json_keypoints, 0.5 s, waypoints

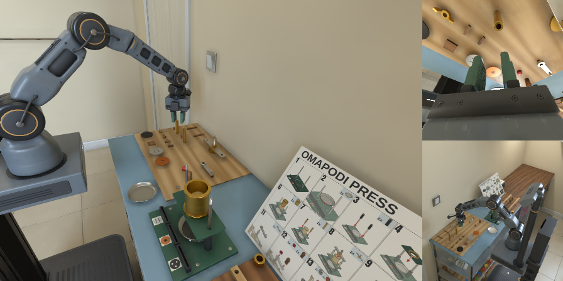R 573 95 148, 0 0 -100, 78 -63 0, 28. Base. Camera 251 -761 557, 44 75 -49, 88 -48 5
{"arm": {"points": [572.8, 95.7, 267.6, 554.2, 110.2, 147.5, 591.6, 80.1, 147.7]}, "base": [0.0, 0.0, 0.000]}

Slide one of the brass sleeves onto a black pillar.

{"arm": {"points": [606.6, 216.2, 231.6, 585.6, 228.1, 111.6, 627.7, 205.1, 111.6]}}
